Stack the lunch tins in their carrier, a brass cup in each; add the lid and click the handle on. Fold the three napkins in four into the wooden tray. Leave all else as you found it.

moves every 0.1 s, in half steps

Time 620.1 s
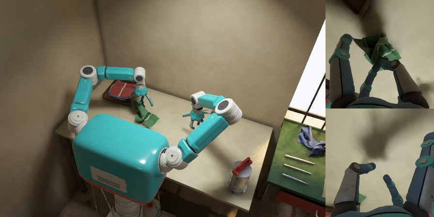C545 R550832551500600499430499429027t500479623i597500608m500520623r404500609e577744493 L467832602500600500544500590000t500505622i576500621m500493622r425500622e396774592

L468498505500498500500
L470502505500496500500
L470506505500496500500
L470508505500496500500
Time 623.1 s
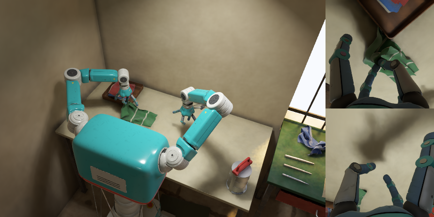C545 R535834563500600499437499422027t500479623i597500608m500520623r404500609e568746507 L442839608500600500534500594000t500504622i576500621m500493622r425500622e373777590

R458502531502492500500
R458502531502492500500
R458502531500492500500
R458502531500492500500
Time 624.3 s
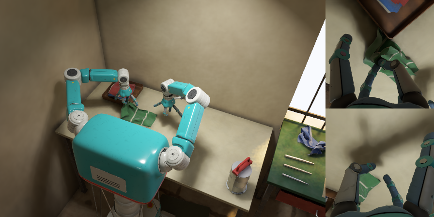C545 R508839584500600500453500412027t500479623i597500608m500520623r404500609e544757528 L442839608500600500534500594000t500504622i576500621m500493622r425500622e373776590

R459514527500492500500
R459514527500492500500
R459516525500490500500
R459516525500490500500
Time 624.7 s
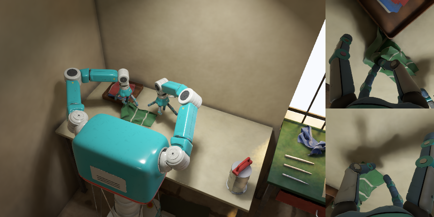C545 R499843591500600499459499409027t500479623i597500608m500520623r404500609e536764533 L442839608500600500534500594000t500504622i576500621m500493622r425500622e373776590

R459514527502492500500
R462512524502492500500
R467510519500492500500
R476508515
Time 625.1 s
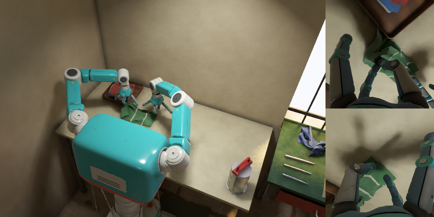C545 R491846596500600499465499406027t500479623i597500608m500520623r404500609e526771536 L442839608500600500534500594000t500504622i576500621m500493622r425500622e373776590

R483504510502498500500
R491500504502498500500
hold
hold
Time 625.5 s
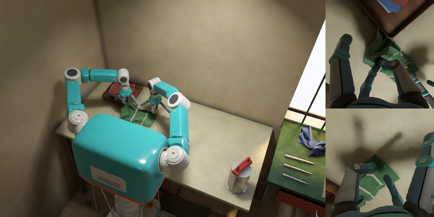C545 R489847598500600500466500406027t500479623i597500608m500520623r404500609e523773536 L442839608500600500534500594000t500504622i576500621m500493622r425500622e373776590

R500500498t500504500m500496500
R500504500m500495500
R498512500t500504500
R496516499500500498500t500503499i499500501m500495498
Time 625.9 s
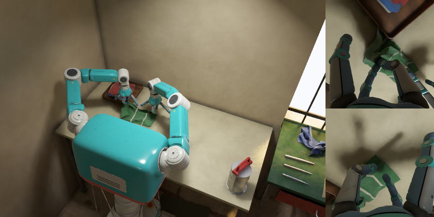C545 R489849598500600500466500406020t500483623i597500608m500516623r404500609e523774537 L442839608500600500534500594000t500504622i576500621m500493622r425500622e373776590

R494518499t500509496i496500504m500486493r502500502
R494518499t500502499i499500501m500496498r501500500
R496518499t500505498i498500502m500492497r502500501
R496518499t500495503i502500498m500507504r499500499e500522502
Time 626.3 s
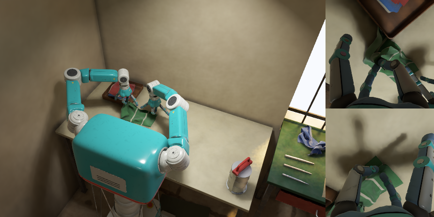C545 R488853598500600500466500406007t500488621i595500610m500508620r407500611e521777537 L442839608500600500534500594000t500504622i576500621m500493622r425500622e373776590

R496512499t500497502r497500497e501522502
R498506500r497500497
Ri502500498r497500497
hold
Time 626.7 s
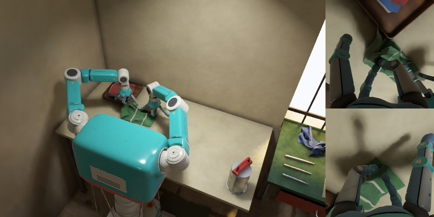C545 R487856598500600500466500406016t500485623i595500610m500515623r408500612e521780537 L442839608500600500534500594000t500504622i576500621m500493622r425500622e373776590

hold
R499498498
R499500498
R500504498
R500506498
R498506500
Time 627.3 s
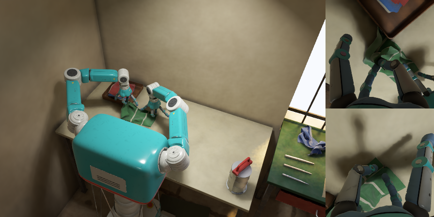C545 R487857598500600500466500406016t500485623i595500610m500515623r408500612e521781537 L442839608500600500534500594000t500504622i576500621m500493622r425500622e373776590

R498506500
R499508498
R500508498
R500506498
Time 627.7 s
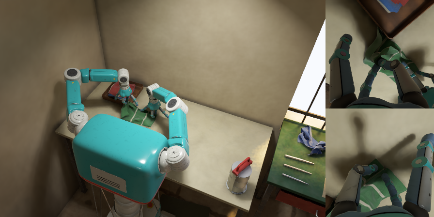C545 R487859598500600500466500406016t500485623i595500610m500515623r408500612e521783537 L442839608500600500534500594000t500504622i576500621m500493622r425500622e373776590

R499504498
hold
hold
hold
Rt500504500i502500498m500495500
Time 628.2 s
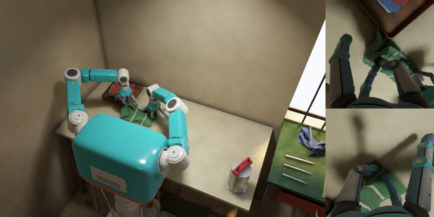C545 R487860598500600500466500406016t500485623i595500610m500515623r408500612e521783537 L442839608500600500534500594000t500504622i576500621m500493622r425500622e373776590

hold
Rt500504500m500495500
Rt500504500m500495500
Rt500504500i502500498m500495500
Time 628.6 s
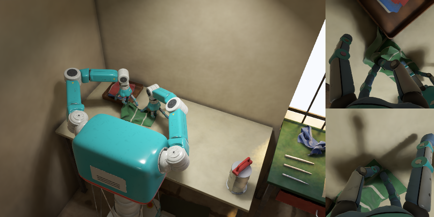C545 R487860598500600500466500406005t500491623i594500610m500509624r408500612e521783537 L442839608500600500534500594000t500504622i576500621m500493622r425500622e373776590

Rt500504500m500494500
Rt500504500m500494500
Rt500504500m500493501
Rt500505500m500492500
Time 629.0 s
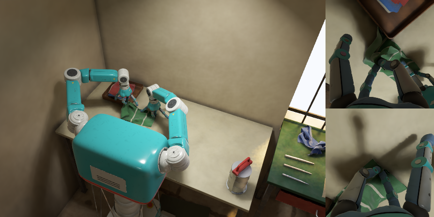C545 R487860598500600500466500406000t500493624i594500611m500506626r408500612e521783537 L442839608500600500534500594000t500504622i576500621m500493622r425500622e373776590

Rt500507499
Rt500506498m500493498
Rt500513492i501500499m500480490r497500498
Rt500521486i499500501m500467479r499500500
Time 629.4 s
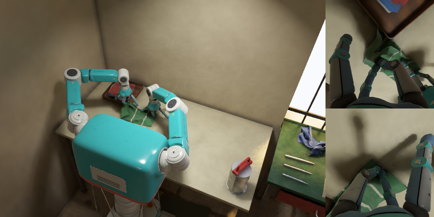C545 R487860598500600500466500406000t500493625i594500611m500504627r407500611e521783537 L442839608500600500534500594000t500504622i576500621m500493622r425500622e373776590

Rt500527480i496500503m500459468r503500502
Ri495500504r506500505
Ri494500504r506500504
Ri494500504r503500502
